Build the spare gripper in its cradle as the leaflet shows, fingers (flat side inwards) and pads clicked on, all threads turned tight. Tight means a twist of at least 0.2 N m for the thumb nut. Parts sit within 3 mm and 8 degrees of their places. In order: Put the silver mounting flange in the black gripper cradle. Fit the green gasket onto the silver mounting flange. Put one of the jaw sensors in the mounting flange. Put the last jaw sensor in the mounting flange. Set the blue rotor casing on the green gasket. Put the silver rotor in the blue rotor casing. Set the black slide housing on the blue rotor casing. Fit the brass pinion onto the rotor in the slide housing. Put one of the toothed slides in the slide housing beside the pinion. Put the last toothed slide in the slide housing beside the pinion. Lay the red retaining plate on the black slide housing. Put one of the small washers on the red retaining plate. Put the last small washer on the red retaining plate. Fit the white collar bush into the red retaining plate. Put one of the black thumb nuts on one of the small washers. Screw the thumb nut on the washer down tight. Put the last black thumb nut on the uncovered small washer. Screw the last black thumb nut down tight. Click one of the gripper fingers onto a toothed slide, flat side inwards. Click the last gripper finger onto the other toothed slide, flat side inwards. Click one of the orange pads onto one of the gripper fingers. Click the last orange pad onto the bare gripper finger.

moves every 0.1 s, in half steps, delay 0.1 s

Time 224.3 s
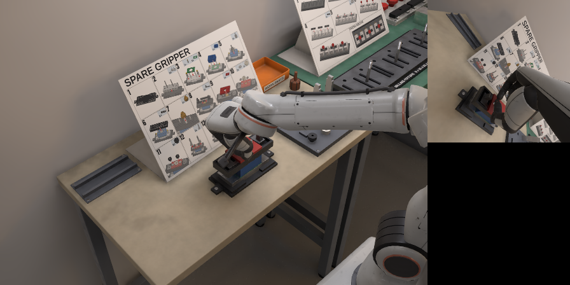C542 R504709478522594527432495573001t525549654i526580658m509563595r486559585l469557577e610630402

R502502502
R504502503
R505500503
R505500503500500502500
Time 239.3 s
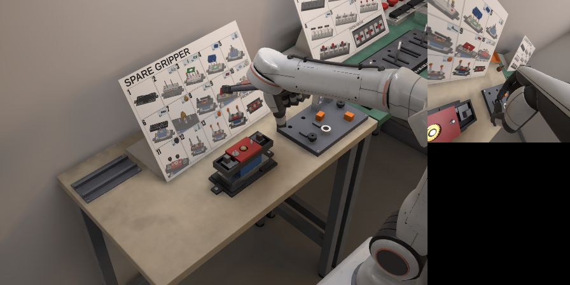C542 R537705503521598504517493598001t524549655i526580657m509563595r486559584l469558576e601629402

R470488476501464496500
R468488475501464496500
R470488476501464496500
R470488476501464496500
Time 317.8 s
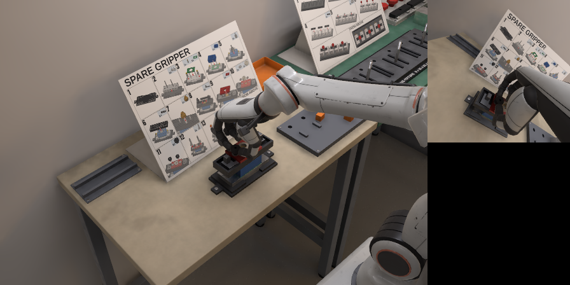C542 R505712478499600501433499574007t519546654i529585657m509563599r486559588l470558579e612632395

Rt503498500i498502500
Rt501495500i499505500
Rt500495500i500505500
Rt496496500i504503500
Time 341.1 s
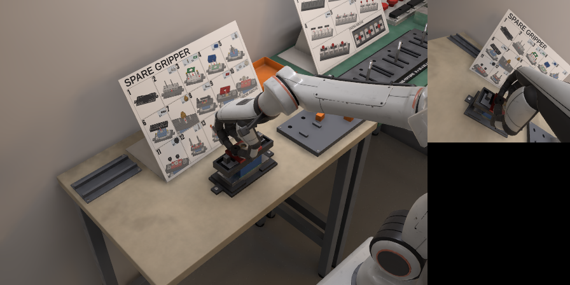C542 R505712478499600501433499574011t524543654i526588656m509563599r486559588l469557580e612632395

hold
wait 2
Rt500501500i499501500m500499505r500499502l500499502
Rt500501501m499499507r500500503l501498504
Rt500502501r500500503l501498504
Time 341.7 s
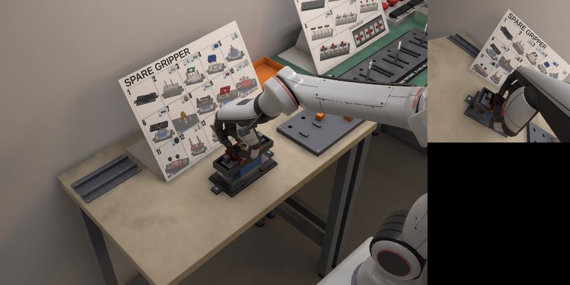C542 R505712478499600501433499574015t524540654i525591656m509562600r486559589l469557580e612632395

R502498500500492500500r500500503l500500502
R502498500498478500500t500501500r500499502l500500502
R502498502498468500500
R500498502500464502500r500499501
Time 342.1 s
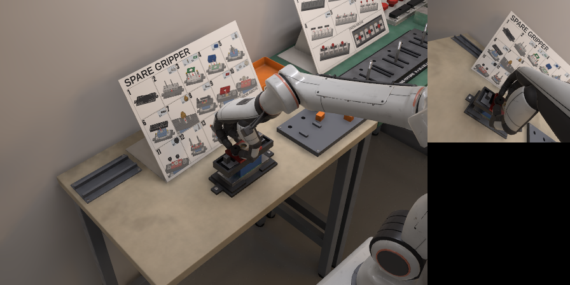C542 R505712478499600501430499571014t524542655i525592656m508561605r486559592l469556584e611632394

R500498502500466502500
R500498502500466502500
R500500500500466500500
R502500500500466500500
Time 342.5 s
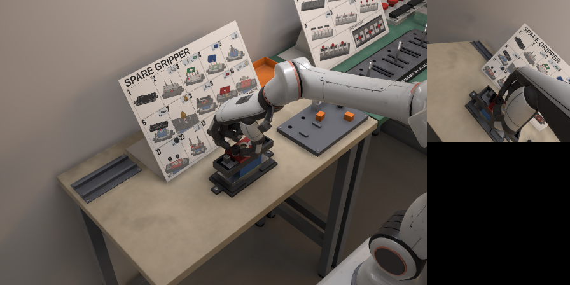C542 R504712478499600501412499547014t524542655i525592656m508561605r486557594l469555585e607631394

R502500502500474502500
hold
hold
hold
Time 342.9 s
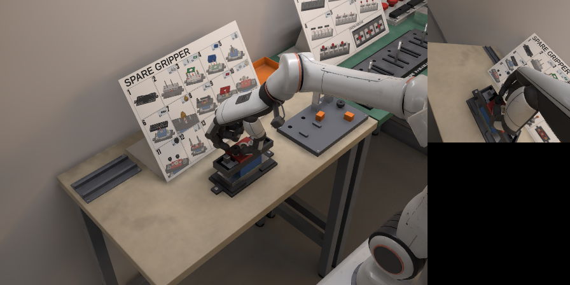C542 R504712479498600501405498531014t524542655i525592656m508561605r486557594l469555585e604630396

R500498498498500500500t500504500i500495500
R498498498498502498500
R500498498498510498500t500504500
R500498498500518500500t500498500i501495500
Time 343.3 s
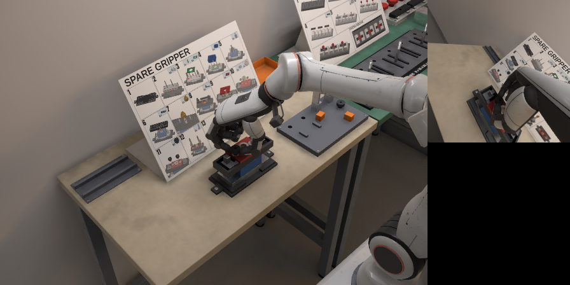C542 R504711478499600500405499532010t524544655i525589657m508561605r486557594l469555585e604630396

R500498500500522500500i500498500
R500498500500524500500t501504498i501495498m500501499r500500499l501500498
R502498500502524500500t501511496i501491495m501500496r500500496l501500496
R502498498502522500500t502515494i503487493m501500495
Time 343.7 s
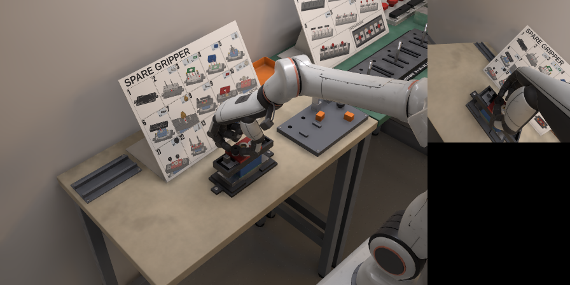C542 R504711478499600499412500548009t524544654i525587656m509562604r486557593l470555584e607631395

R502498500500522500500i502488494m500500495r500500496l501501496
R502498500500522500500t502514495i502487494m500500495r500500496l501501496
R502496500502522500500m500500496r500500496
R502496500502522500500m500500496r500501496l500501497
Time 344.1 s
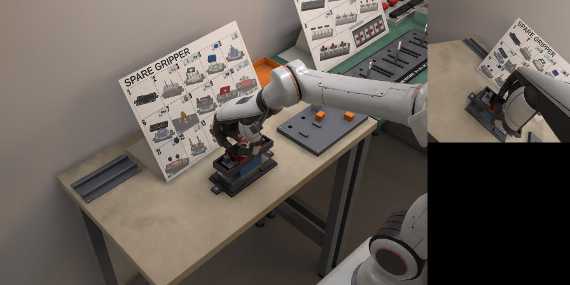C542 R504712478499600499421500561006t523546654i525585655m509562598r486557588l470556579e609631394

R502498500500524500500m500500496r500501496l500501497
R502498500500522498500
R502498500500522498500t505513494m500500496r500501496l500501497
R502498500500524500500
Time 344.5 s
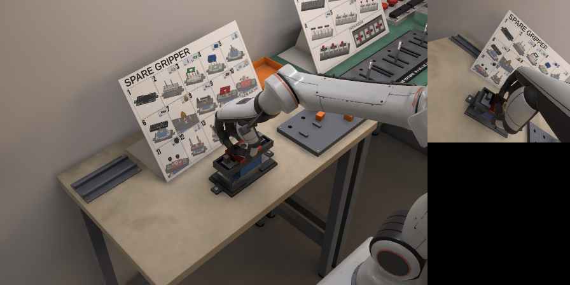C542 R505711478499600500432499573006t522546654i525585656m509562593r486558583l470558576e611632395

R502498500500524500500m500501497r499501497l500501498
R502498498500524500500
R502498498500524500500m500502498r499502499l500501499
R502498500500522498500
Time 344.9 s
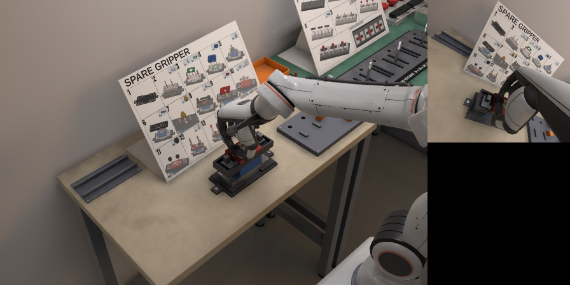C542 R505712478499600500446500584006t522546654i525585656m509562590r486559580l469559573e612631396

R500498500500516498500
R502498500500512500500
R502498498500508500500
R502498498500508500500
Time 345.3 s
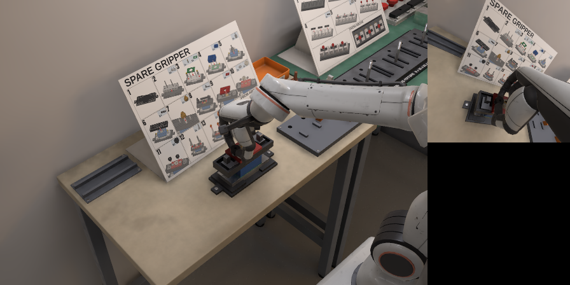C542 R505712478499600500458499591007t522546654i525585656m509564589r485560580l469559573e611631398

R502498500500508500500
R502498500500510500500
R502498498500516498500t506514494i502488495r500501499
R502498498500520498500
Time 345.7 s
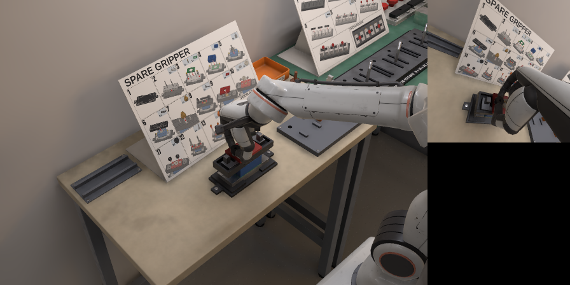C542 R505712478499600500464499593007t522546654i525585656m509564589r485560580l469559573e611631399

R502498498500516500500
R502498498500512500500
R502498500500510500500
R502498498498510500500
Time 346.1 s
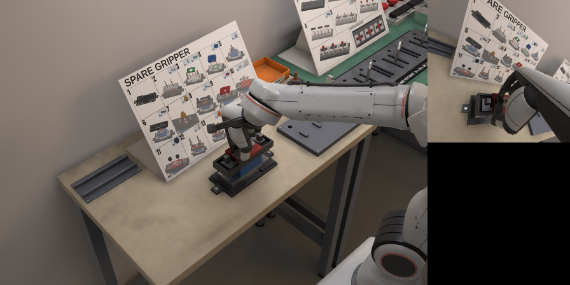C542 R505712478499600500473499596007t522546654i525585656m509564589r486561579l469560572e609630400

R502498498498508500500
R502498500500508500500
Rt507514494
hold
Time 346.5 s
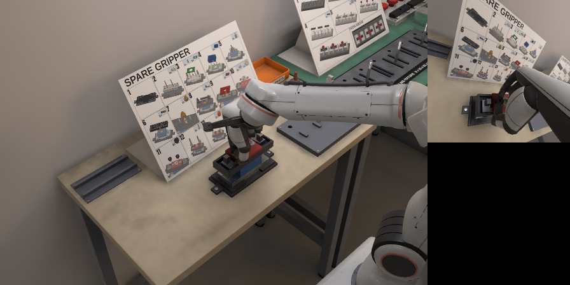C542 R505711478499600500479500598007t522546654i525585656m509564589r486561579l469560572e608630401

hold
hold
R502498498
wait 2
Rt504507497i501494498
Rt499500500i500499500
Rt500499500i500501500
Rt501498500i500501500
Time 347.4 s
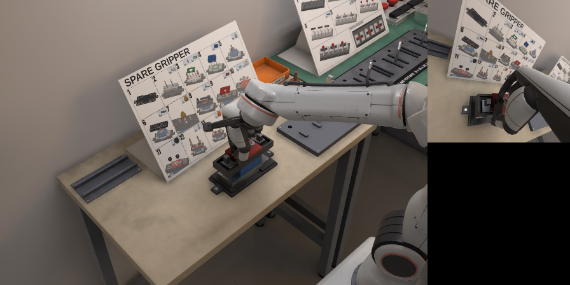C542 R505711478499600500479500598008t522545654i525586656m509564589r486561579l469560572e608630401

Ri500502499
Rt501497499i500502499
Rt500497500i500502500
Rt499498500i499502500
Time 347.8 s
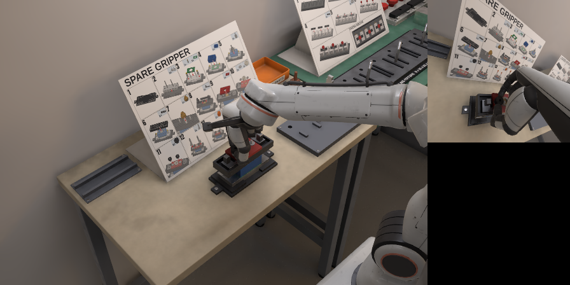C542 R505711478499600500479500598012t523543654i525589656m509564589r486561579l469560572e608630401

hold
Rt500501500m500499503r500499502l500499502
R502498500500492500500t502501500m500498509r500498506l501497504
R502498500500480500500m500497511r500498505l501497508
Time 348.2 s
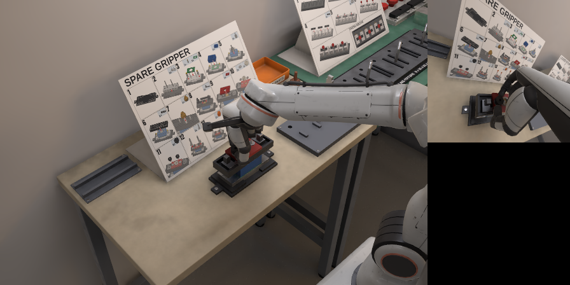C542 R505711478499600500479500598014t522542654i525591656m509563590r486560581l468559573e608630401

R502500500500470500500m500498510r500498509l501499505
R502500500500466500500m500500508l501500503
R502498502500464500500r500499507l501500502
R502498502500466502500r500500503l500500502
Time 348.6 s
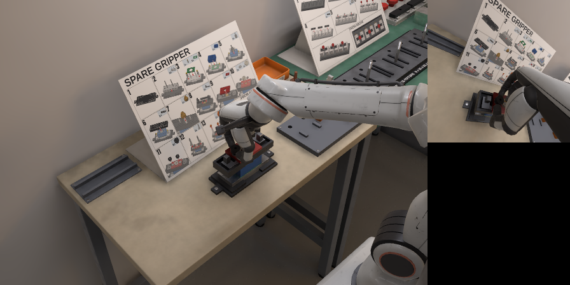C542 R505712477500600500457500590013t524542654i524591656m509561603r486557590l469557580e611631399

R502498502500466502500r500500503l500500502
R502498500500466502500m500501501l500500502
R500498502500466502500l501500502
R500498502500466502500
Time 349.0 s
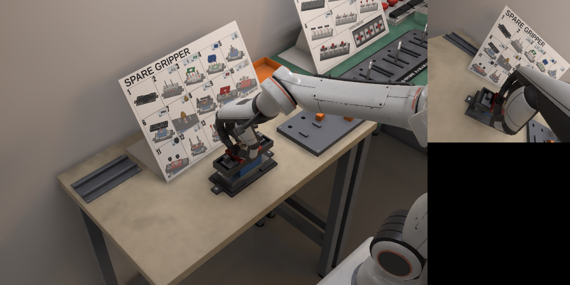C542 R505712478500600500435500576013t524542654i524591656m509562605r486557594l469556582e612631395

R502498502500466502500l501499501
R502500502500466502500l500499501
R502500502500468502500
R500500500500468502500
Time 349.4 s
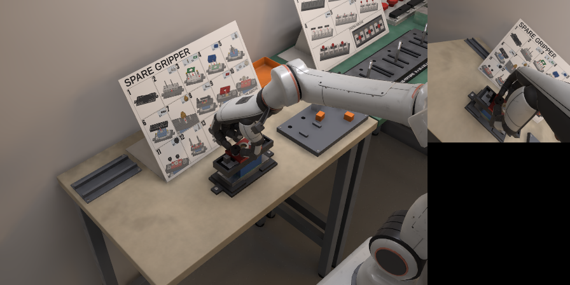C542 R505712478500600500417500556013t524542654i524591656m509562605r486557594l470556584e609631394

R500498500498466502500
R502500500498466500500
R502500502498474500500
R500498500498488502500
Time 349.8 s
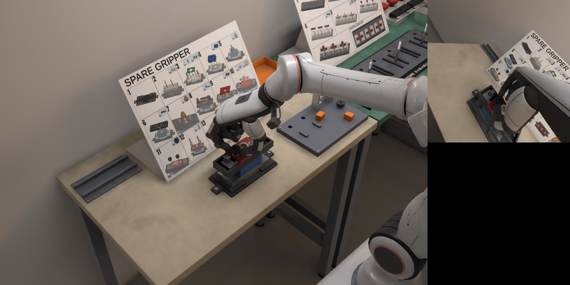C542 R505711478500600500406500534013t524542654i524591656m509562605r486557594l469556584e605630395

hold
hold
R500500502502500500500t500502500i500498500
R500500502502502500500t501505500i501496500
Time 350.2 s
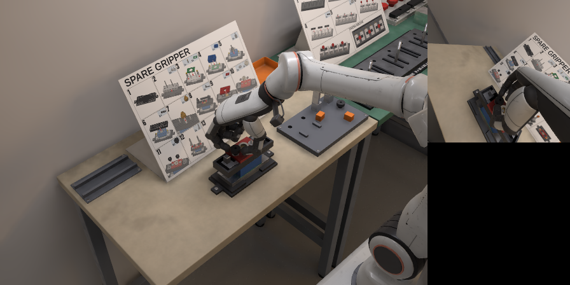C542 R504711478499600500405499531013t524542654i524591656m509562605r486557594l469556584e604630396

R500500500502508500500i501496500
R500500500500516500500i500495500
R500500500500520500500t500498500i500496500
R500500500500520500500t501501499i500498499l501500500
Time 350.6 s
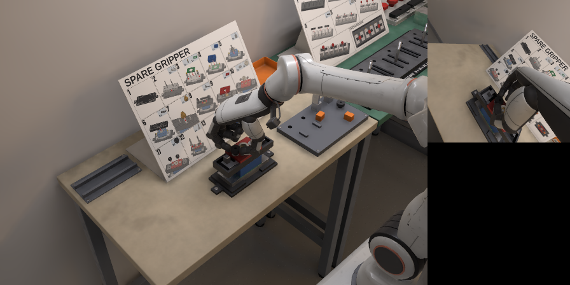C542 R504711478499600501407499537008t524545655i525588656m509562605r486557594l469556584e605630396

R502498500502518500500t501507497i501494497m500500497r500500496l501500498
R502498500502520500500t502514494i502489494m500499495l501501496
R502498498500520500500t502515494i502488494r500500496
R502498500500520500500t503515494i503487494m500500495r500500496l501501496
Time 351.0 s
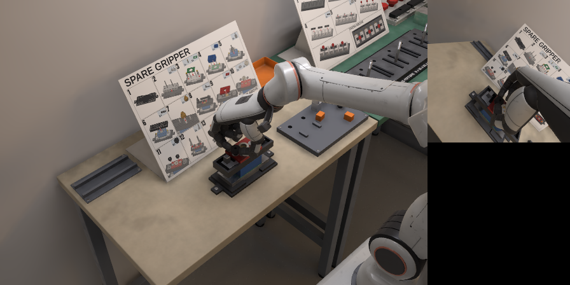C542 R504712478499600501415499552007t523545654i525586656m509562601r486557590l470556581e608631394

R502498500500520500500i502487494m500500495r500500496l501501497
R502496500502520500500r500501496l501501497
R502498500502520500500m500500496r500501496l500501497
R502498500500520500500m500500496r500501496l500501497
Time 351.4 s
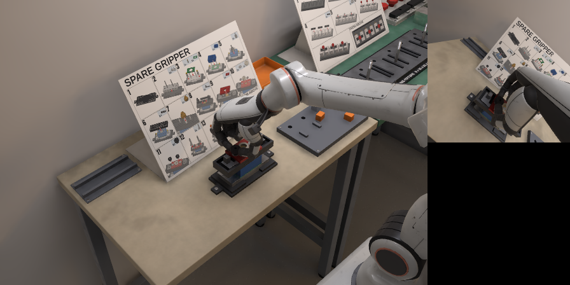C542 R504712478499600501423499564007t521545654i525586656m509561596r486558586l470557577e610631394

R502498500500520500500
R502498500500520500500t506515494m500501496r499501496l500501497
R502498500500520500500
R502498500500520500500
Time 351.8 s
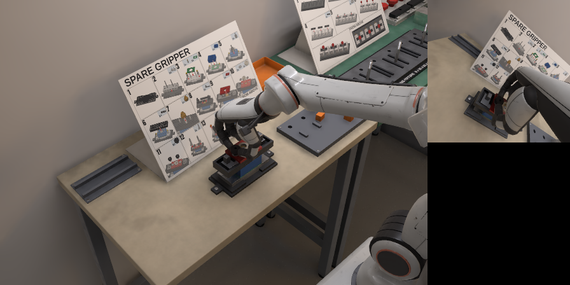C542 R505712478498600501433499575007t521545654i525586656m509562591r486559581l469559574e612632394

R500498498500520500500m500502498r500502499
R498498498500520498500
R498498498500520498500
R498498498500520500500
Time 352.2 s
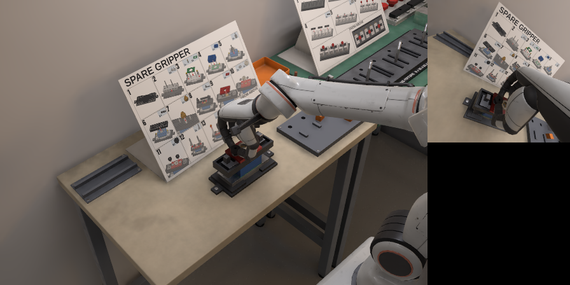C542 R505712478499600501445499584008t521546654i525585655m509564589r486560580l469559573e612632396

R498498498500520500500
R496498497500520498500
R498498498500520498500t507515494i502488495r499501499
R498498498500520498500
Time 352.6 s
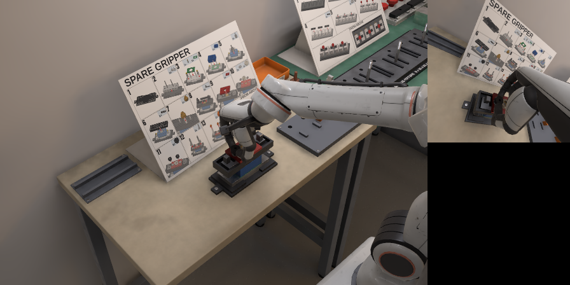C542 R505712478498600501459499591007t522546654i525585655m509564589r486560580l469559573e612631398

R500498500500520500500
R500498500500520500500
R500500500498520498500
R500500500498518498500
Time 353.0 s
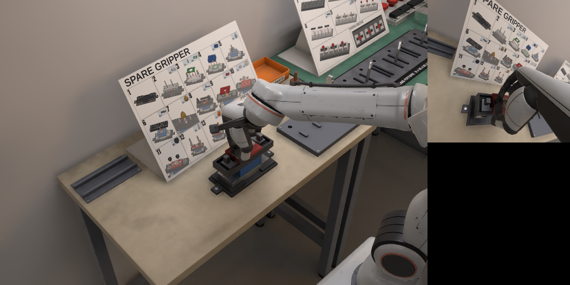C542 R505711478498600501471498596007t522546654i525585656m509564589r485561580l469559573e610631400

R500498500500512498500
hold
hold
Rt506511496i502491496
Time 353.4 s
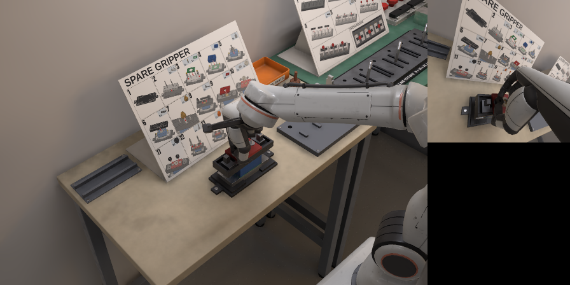C542 R505711478499600501479498598007t522546654i525585656m509564589r485561580l469559573e609630401

R502500500498502500500t502504499i501497499
Rt500499500i500501500
Rt500499500i499501500
Rt500498500i499502500
Rt501498500i500502500
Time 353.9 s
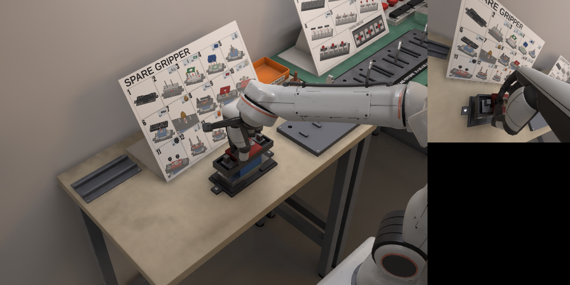C542 R505711478499600501479499598010t521544655i525587656m509564589r485561580l469559573e608630401

Rt501494501i499506500m500499503r500499502l500499502
Rt502493500i499508500m500499508r500498506l500499504
Rt502496500i499506500m500499508r500498505l500498504
Rm499500509r500498509l501498508
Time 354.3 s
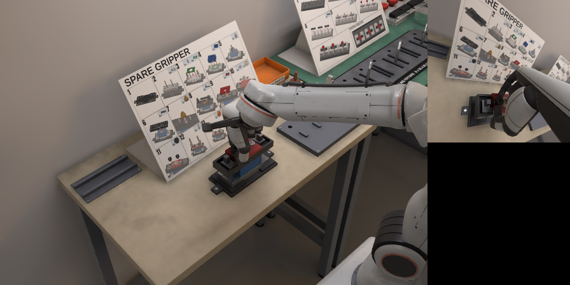C542 R505712478499600501480499598018t522539655i524593656m509563592r486559582l469558574e608630401

Rt501501500m499499508
Rm500499507r500499507l500501504
R500498500m500500503r500500503l501500502
R500492500m500500502r500500503l501500502
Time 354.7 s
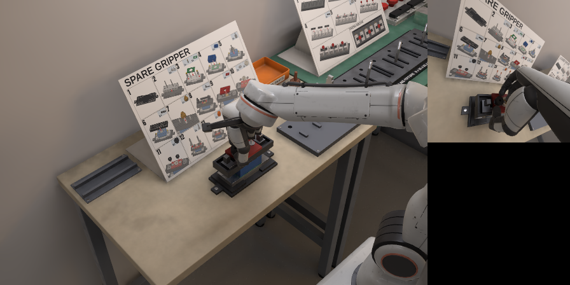C542 R505712478499600501480499598020t523538655i524595656m509562602r486557590l469556582e608630402

R502482500l501499501
R502466500r500500501l501499501
R504452501m500500501
R511440508
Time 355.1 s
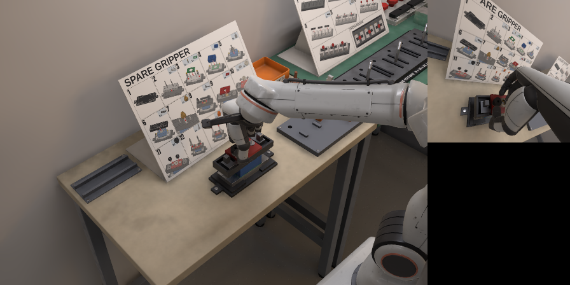C542 R505708478499600501480499598019t524538655i524595656m509562605r486557594l470556584e609630401

R523434519500504500500l500500501
R546452538500508500500
R567480554500512500500
R579500565498514500500
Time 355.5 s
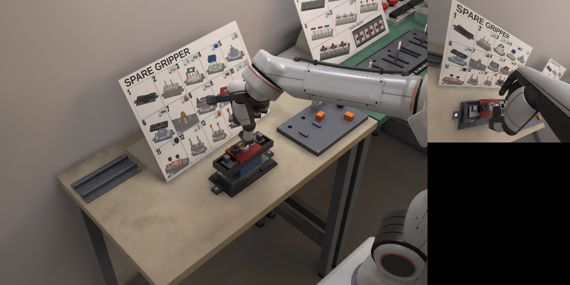C542 R510695482499600501483499598019t524538655i524595656m509562605r486557594l470556585e611631399

R582508567500516500500
R581510567502516498500
R579510565502514498500
R579512565502514498500
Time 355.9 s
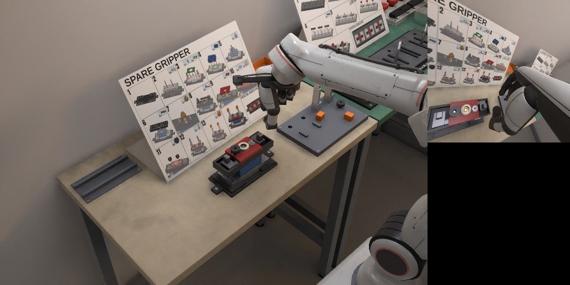C542 R527696496498600500493500600019t524538655i524596656m509562605r486557594l470556585e610632393

R579512565502516498500
R579510565502516498500
R579510565502514498500
R579512565502514498500
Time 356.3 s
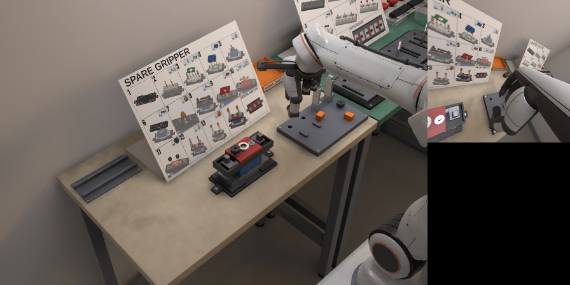C542 R544699510498600500504500600019t524538655i524596656m509562605r486557594l470556585e605631391

R581512567503516496500
R581512567503516496500
R579512565502516498500
R579512565502516498500
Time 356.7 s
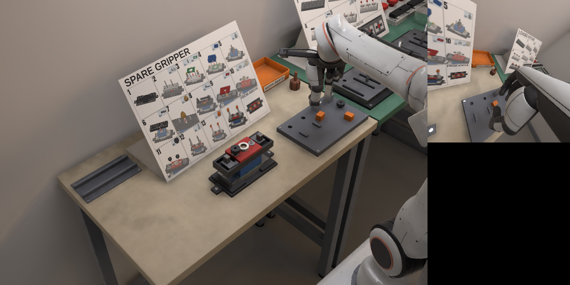C542 R559701522498600500513501599019t524538655i524596656m509562605r486557594l470556585e599630395

R577512564502514498500
R577512562502514498500
R570516557502514498500
R556528546503512496500
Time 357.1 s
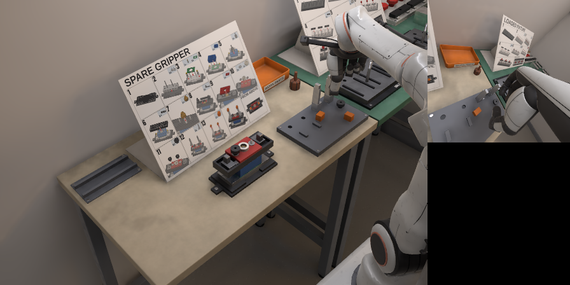C542 R578703538497600500525501597019t524538655i524596656m509562605r486557594l470556585e594629404

R540540534503508496500
R523544519
R509542508502502498500
R502532500
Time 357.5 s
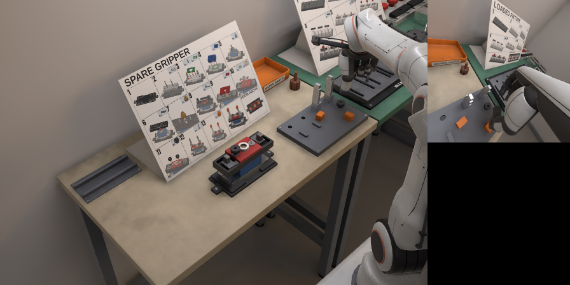C542 R588711546498600500531501595019t524538655i524596656m509562605r486557594l470556585e593629412

R498520500
R498508500
hold
R500500498
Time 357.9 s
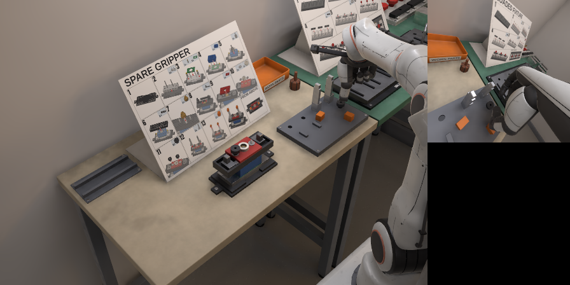C542 R588716546499600501531500595019t524538655i524596656m509562605r486557594l470556585e593629413

hold
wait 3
R498500500
hold
hold
